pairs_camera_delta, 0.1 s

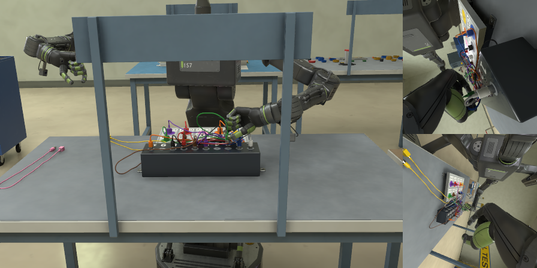R -433 -186 1446, 41 71 -57, 89 -17 42, 13, tips 15 27 124, 15 66 125, 6 43 74, -10 40 66, -22 39 59. L 73 8 1310, -84 53 -13, 32 28 -91, 1, tips 18 -33 107, 18 -55 109, 6 -45 63, -10 -44 55, -22 -42 50. Base. Camera 530, -2 -95 -31

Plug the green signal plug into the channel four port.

R: position x=+0 y=+0 z=+0 grip=-1 thumb thumb_x=+0 thumb_y=+0 thumb_z=+0 index index_x=+0 index_y=+0 index_z=+0 middle middle_x=+0 middle_y=+0 middle_z=+0 ring ring_x=+0 ring_y=+0 ring_z=+0 little little_x=+0 little_y=+0 little_z=+0 | L: position x=-1 y=-15 z=-6 rotation rx=+0.1 ry=-0.1 rz=+0.0 grip=-1 thumb thumb_x=+1 thumb_y=-14 thumb_z=-8 index index_x=+4 index_y=+17 index_z=-11 middle middle_x=+0 middle_y=+0 middle_z=+0 ring ring_x=+0 ring_y=+0 ring_z=-1 little little_x=+0 little_y=+0 little_z=+0 | base forward=+0 left=+0 turn_left=+0.0
